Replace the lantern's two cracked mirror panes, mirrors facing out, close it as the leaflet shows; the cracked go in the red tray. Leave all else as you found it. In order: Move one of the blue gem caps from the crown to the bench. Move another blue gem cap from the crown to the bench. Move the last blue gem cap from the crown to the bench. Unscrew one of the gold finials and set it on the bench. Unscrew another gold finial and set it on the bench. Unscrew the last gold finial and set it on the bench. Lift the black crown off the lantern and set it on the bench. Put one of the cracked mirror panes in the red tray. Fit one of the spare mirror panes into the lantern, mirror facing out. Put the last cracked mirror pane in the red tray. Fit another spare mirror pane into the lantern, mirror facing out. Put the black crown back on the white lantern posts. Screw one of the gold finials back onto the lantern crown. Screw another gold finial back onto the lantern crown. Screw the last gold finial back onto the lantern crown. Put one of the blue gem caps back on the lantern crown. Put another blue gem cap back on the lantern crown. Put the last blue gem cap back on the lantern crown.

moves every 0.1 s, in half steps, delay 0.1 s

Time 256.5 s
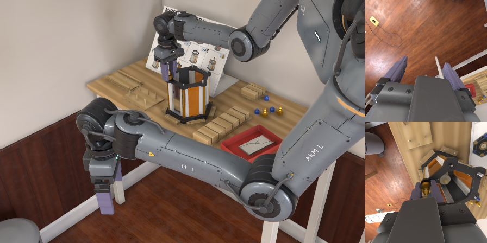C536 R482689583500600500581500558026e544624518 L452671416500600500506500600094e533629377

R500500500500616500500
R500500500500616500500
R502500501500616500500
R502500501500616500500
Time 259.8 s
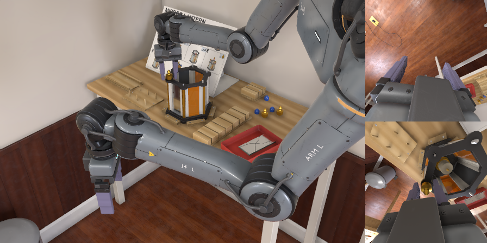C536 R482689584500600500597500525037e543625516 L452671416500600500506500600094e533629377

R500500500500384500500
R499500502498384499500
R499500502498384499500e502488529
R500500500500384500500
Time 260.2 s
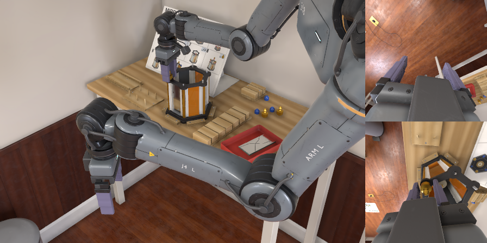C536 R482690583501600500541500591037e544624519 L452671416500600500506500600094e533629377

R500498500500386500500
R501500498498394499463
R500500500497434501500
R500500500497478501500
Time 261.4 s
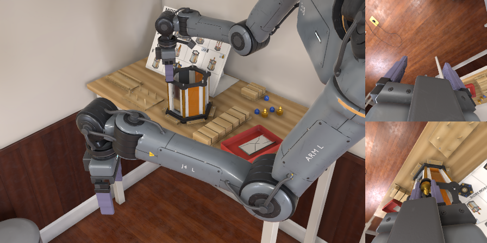C536 R482689583500600500505500600026e544622524 L452671416500600500506500600094e533629377

R499500502500618500500
R499500502500618500500
R499500502500618500500
R499500502500616500500
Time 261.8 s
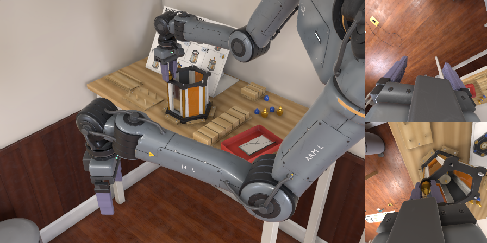C536 R482689583500600500581500558026e544625518 L452671415500600500506500600094e533629377

R501500503500616500500
R501500503500616500500
R501500503500616500500
R501500503500616500500
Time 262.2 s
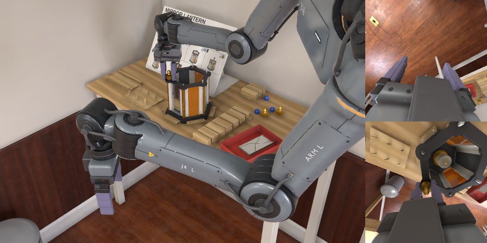C536 R482689583500600500596500473026e542625516 L452671415500600500506500600094e533629377

R501500503500616500500
R504500501500616500500
R504500501500616500500
R504500501501616498500e471484502
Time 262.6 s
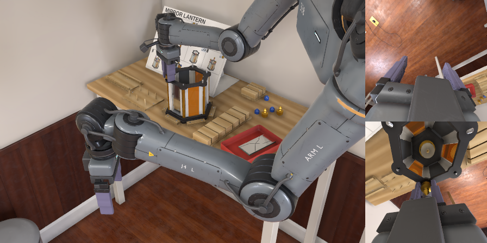C536 R482689583499600500539500408026e536623516 L452671416500600500506500600094e533629377

R504500501501616498500
R504500501500616500500
R504500501500616500500
R504500499500608500511
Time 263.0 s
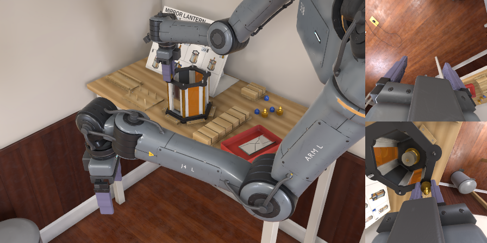C536 R482690584499600500452500412026e528618516 L452671416500600500506500600094e533629377

R504500499500566500500
R503500499
R503500499499502497500
hold
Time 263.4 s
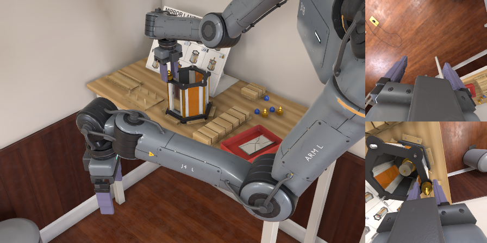C536 R483690583500600500421500439037e522614516 L452671416500600500506500600094e533629377

hold
R499500502499490502500
R499500502499450502500e527520497
R500500500500406500500
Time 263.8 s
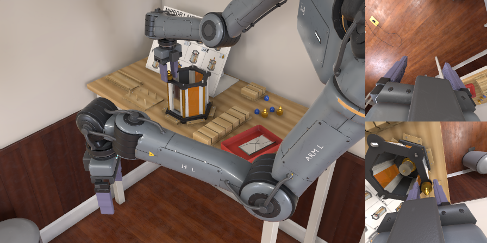C536 R482690584500600500426500433037e522614517 L452671416500600500506500600094e533629377

R503500499500386500500
R500500500500382500500
R500500500500382500500
R501500498499384502500
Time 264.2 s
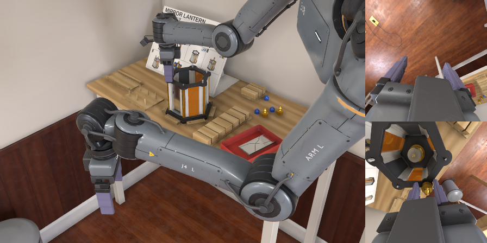C536 R482689584501600500503500400037e532620516 L452671416500600500506500600094e533629377

R500500500499386502500
R500502500500384500500
R500500500500384500500
R500500500499386502500
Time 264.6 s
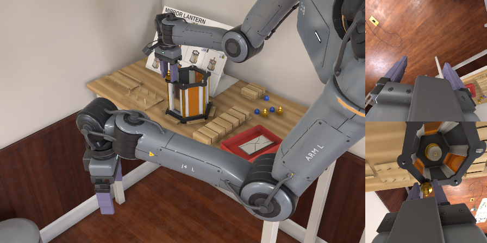C536 R482690584501600501580500440037e539624516 L452671416500600500506500600094e533629377

R500500500497386501500
R498500499498384499500
R500500500500384500500
R500500500499384502500
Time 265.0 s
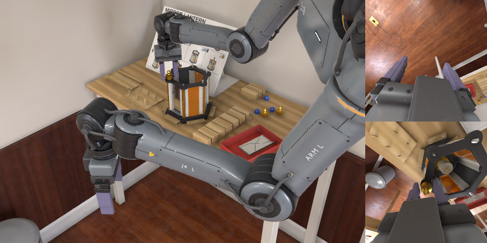C536 R482689583501600500597499525037e542625517 L452671416500600500506500600094e533629377

R500500500499386502500
R499500502500386500500
R500500500500384500500
R500500500500384500500e502486530
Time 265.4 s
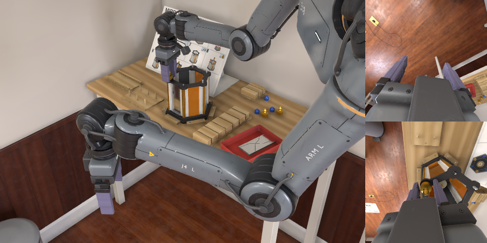C536 R482690584500600500542499591037e544624519 L452671416500600500506500600094e533629377

R500500500500384500500
R500500500498392499500
R500500500498434499500
hold
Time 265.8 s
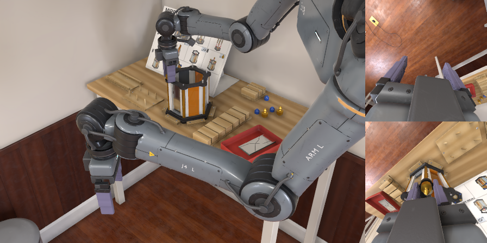C536 R482690584500600500462500592037e545621526 L452671416500600500506500600094e533629377

hold
R501500498500500500497
hold
R500500500
R500500500500502500497
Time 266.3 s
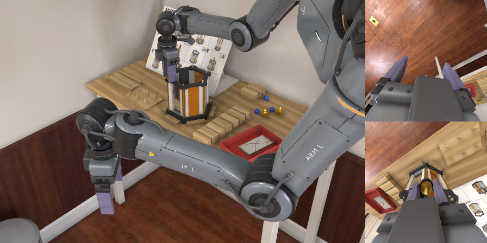C536 R482690583500600500458500591037e545620527 L452671416500600500506500600094e533629377

hold
R500500500500500500497
hold
R500500500500500500497
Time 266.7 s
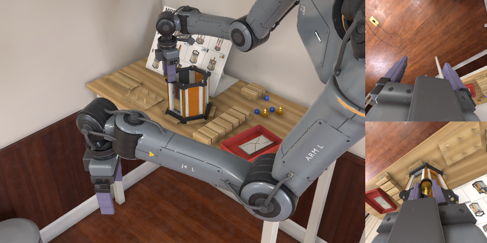C536 R482690583500600500459500591031e545620527 L452671416500600500506500600094e533629377

hold
R500500500500500500497
hold
R500500500500500500497
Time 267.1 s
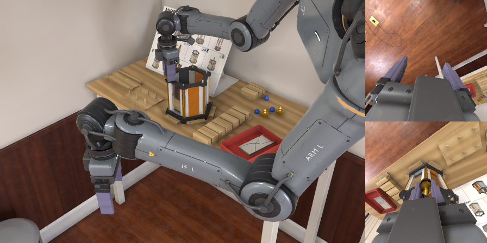C536 R482689583500600500459500591026e545620527 L452671416500600500506500600094e533629377

hold
R500500500500500500497
R500500500500508500497
R500500500500550500497
R500500500500594500497
R500500500500612500497
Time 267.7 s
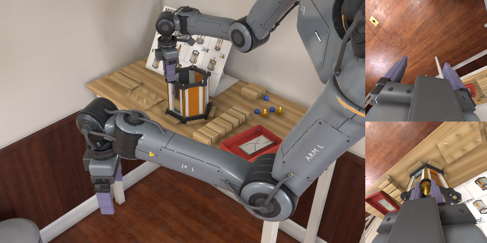C536 R482689583500600500474500597026e545621526 L452671416500600500506500600094e533629377

R499500502500616500500
R499500502499618502500
R499500502499618502500
R499500502500618500500
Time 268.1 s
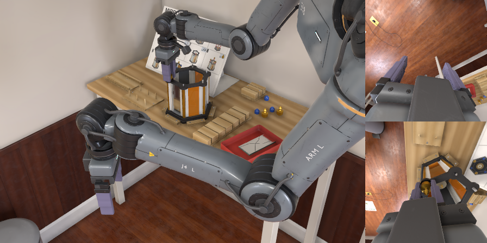C536 R482690583500600500557500582026e544624519 L452671415500600500506500600094e533629377

R499500502502616501500
R501500503502616501500
R501500503500616500500
R501500503500616500500
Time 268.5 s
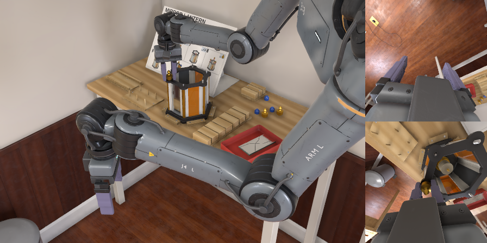C536 R482690583500600500600500506026e543625516 L452671415500600500506500600094e533629377

R501500503500616500500
R501500503500616500500
R503500503502616501500
R503500503502616501500
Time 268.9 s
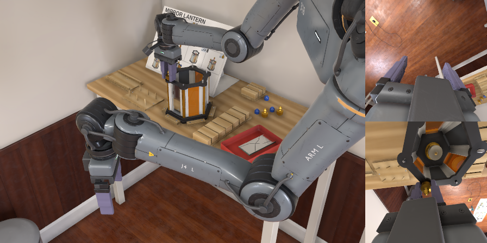C536 R482690583500600500567500426026e538623516 L452671416500600500506500600094e533629377

R502500501500616500500e471484504
R499500502501616498500
R499500502501616498500
R497498503500616500500
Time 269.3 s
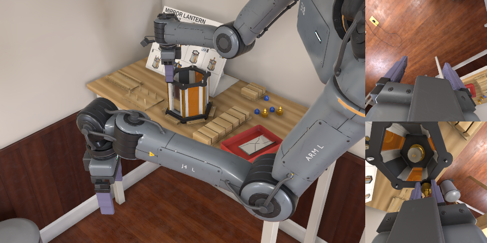C536 R483690583500600500484500401027e531620516 L452671416500600500506500600094e533629377

R499498504500610500513
R499498502501568498500
R501498503501522498500
R501498503
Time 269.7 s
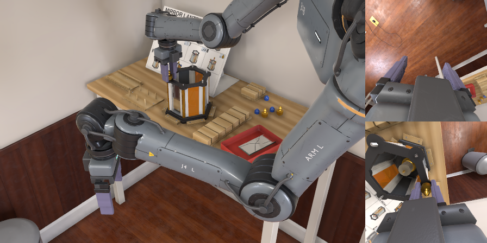C536 R482690583500600500422500438027e522614516 L452671416500600500506500600094e533629377

hold
hold
hold
hold
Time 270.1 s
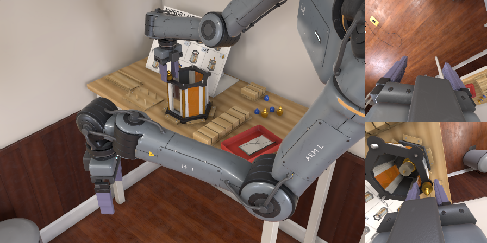C536 R482690583500600500421500438040e522613516 L452671416500600500506500600094e533629377

R500492500500474500500e517512500
R500484500500446500500e530520500
R502480501500422500500e537524503
R499470502500408500500e546526508
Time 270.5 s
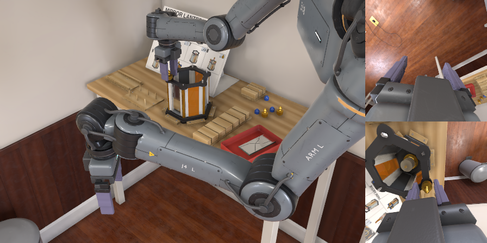C536 R482687583500600500441500419040e525616517 L452671416500600500506500600094e533629377

R504454499500408500500
R516442497499414502500
R546454495497416501500
R577476492498420499500
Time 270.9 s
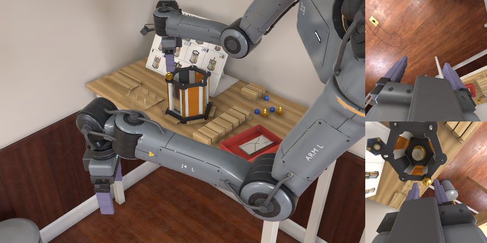C536 R485677583500600501507501400040e538621519 L452671416500600500506500600094e533629377

R596504488498428499500
R600524487500438500500
R600532489500442500500
R601534492498442499500
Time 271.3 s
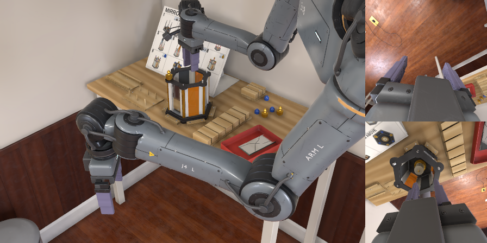C536 R506678581500600501557500418040e557629515 L452671416500600500506500600094e533629377

R601534492500444500500
R599532491500444500500
R598532488500442500500
R597532490500442500500
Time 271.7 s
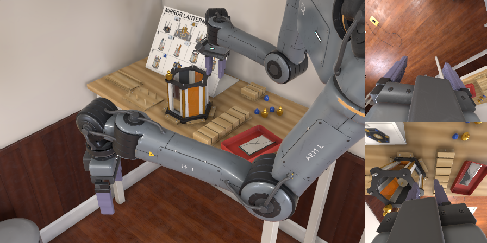C536 R528686579500600500587500450040e568634502 L452671416500600500506500600094e533629377

R598534488501442498500
R600534489501442498500
R597532490500442500500
R597534490500442500500
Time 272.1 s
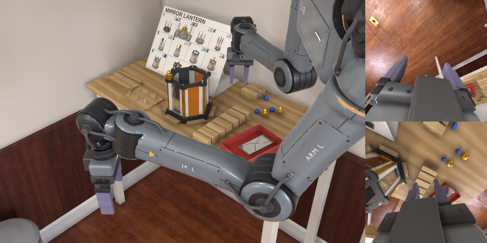C536 R550693576500600500600500493040e572636490 L452671416500600500506500600094e533629377

R593542491500438500500
R584554490501434498500
R567572492501432498500
R549582494500434500500
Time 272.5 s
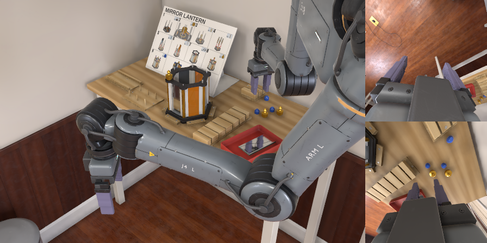C536 R569704574500600500591500541040e570636485 L452671416500600500506500600094e533629377

R527572497500448500500
R511554500501466498500
R504530501502482501500
R502508501502494501500
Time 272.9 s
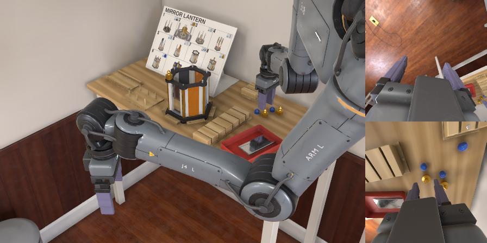C536 R574718574500600500572500570040e573636488 L452671416500600500506500600094e533629377

hold
hold
R500512500
R500526500
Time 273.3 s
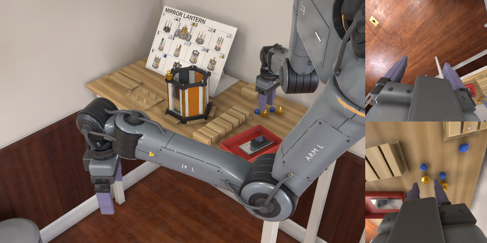C536 R575719574500600500571500570040e574636488 L452671416500600500506500600094e533629377

R498534499
R498536499
R499534502
R499528502500500500460
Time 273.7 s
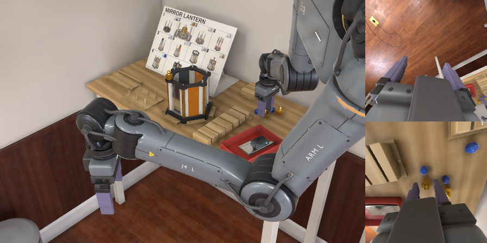C536 R574727574500600500571500570040e574635490 L452671416500600500506500600094e533629377

R500516500
hold
R500500500
hold
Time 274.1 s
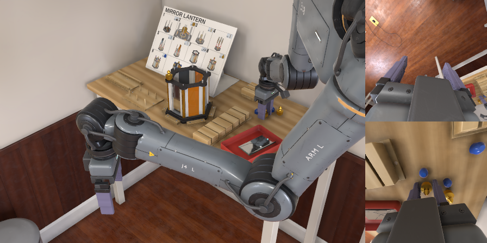C536 R574729574500600500571500570027e575635492 L452671416500600500506500600094e533629377

hold
R500496500500498500500
R500478500500488500500
R497456501500474500500
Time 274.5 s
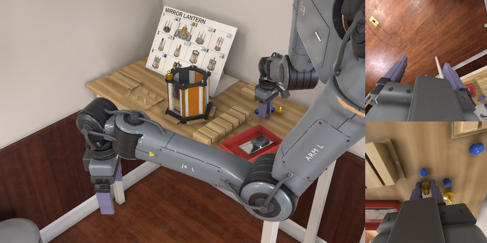C536 R574729574500600500570500572026e575635492 L452671416500600500506500600094e533629377

R487432508500452500500
R474416514500432500500
R456416522498422499500
R439426527498418499500
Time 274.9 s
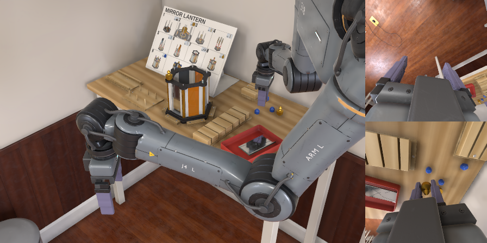C536 R570713576500600501535499594026e576635489 L452671416500600500506500600094e533629377

R426440535499422502500
R420450539499426502500
R417454542500428500500
R417456542500430500500
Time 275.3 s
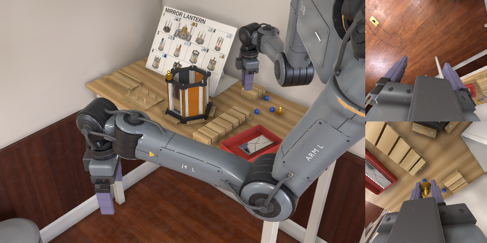C536 R554700584500600500477500597026e572635497 L452671416500600500506500600094e533629377

R416458540500430500500
R416458540500430500500
R417458540500430500500
R417456540499430502500
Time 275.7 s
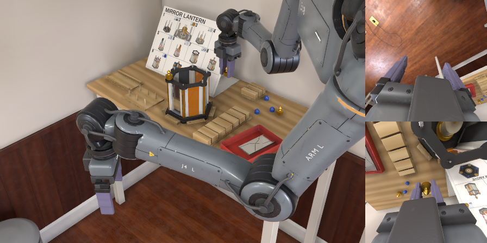C536 R535691592500600501429500571026e565632510 L452671416500600500506500600094e533629377

R417456540497430501500
R416458540500430500500
R416458540500430500500
R423464536500432500500
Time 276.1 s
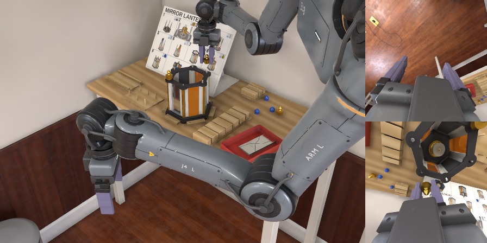C536 R516681601501600500403501524026e555624525 L452671416500600500506500600094e533629377

R443488528499438502500
R467516516499450502500
R487520506499472502500
R497512501
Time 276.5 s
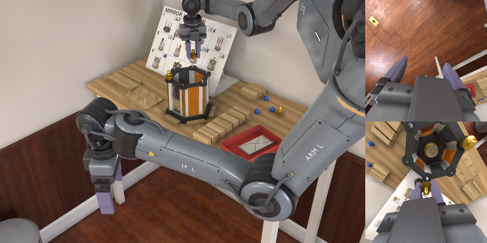C536 R506680606501600500402501481026e551614539 L452671416500600500506500600094e533629377

hold
R501502498502500501500
hold
hold
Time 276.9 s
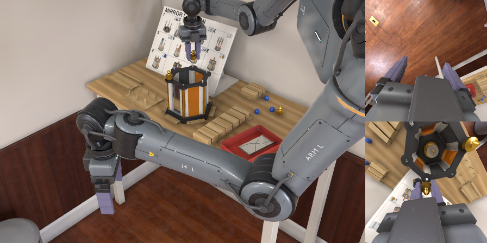C536 R506681606500600500402500480026e552614539 L452671416500600500506500600094e533629377

R498516499
R498532499
R501532498
R500522500500500500500
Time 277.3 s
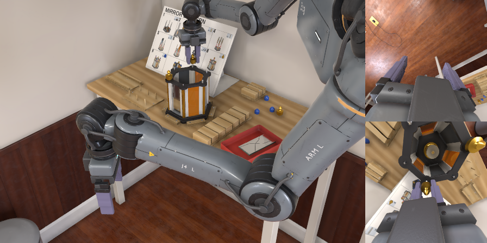C536 R505686606500600500402500480026e553614540 L452671416500600500506500600094e533629377

R498512499
R501508498
hold
hold
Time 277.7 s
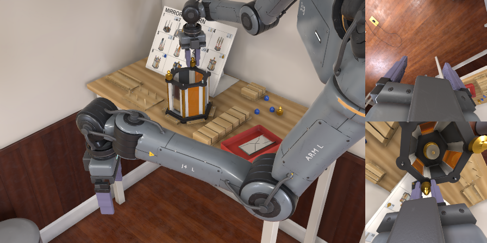C536 R505688606500600500402500480026e554614541 L452671416500600500506500600094e533629377

R500504500
R500508500500508500500
R500506500500550500500e495516479
R501504498500594500500
R501504498500614500500
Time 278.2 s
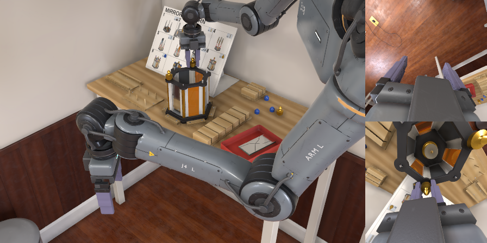C536 R505689606500600500400500496026e553615539 L452671416500600500506500600094e533629377

R501504498500618500500
R501504498500618500500
R501504498499618502500
R501504498499618502500
